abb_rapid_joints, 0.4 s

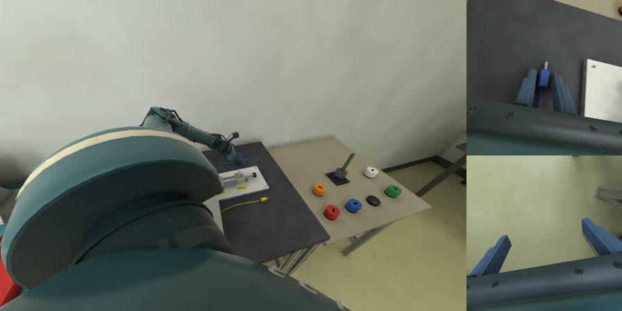R joints 109 -5 78 109 68 96 73, 275 -511 358, 0 0 -100, 0 100 0, 110. L joints 53 73 -97 60 -7 27 -95, 485 559 16, 67 -23 -71, -32 -95 1, 24. Torso joints 489. Base. Head 55 41. Camera 78 69 586, 44 62 -65, 82 -57 0
T_ROB_R: MoveAbsJ [108.5,-5.1,78.2,108.9,68.1,96.1,73.1], vmax, fine, tool0;
T_ROB_R: g_MoveTo 110.0;
T_ROB_L: MoveAbsJ [53.4,73.4,-96.9,60.5,-6.5,26.6,-94.6], vmax, fine, tool0;
T_ROB_L: g_MoveTo 24.3;
Set_torso [489.0];
Set_base [0.0,0.0,0.0];
Set_head [55.0,40.6];

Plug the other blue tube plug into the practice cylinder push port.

T_ROB_R: MoveAbsJ [108.5,-5.2,78.2,108.9,68.1,96.1,73.2], vmax, fine, tool0;
T_ROB_L: MoveAbsJ [53.3,73.2,-96.9,60.3,-6.5,26.8,-94.7], vmax, fine, tool0;
T_ROB_L: g_MoveTo 0.0;
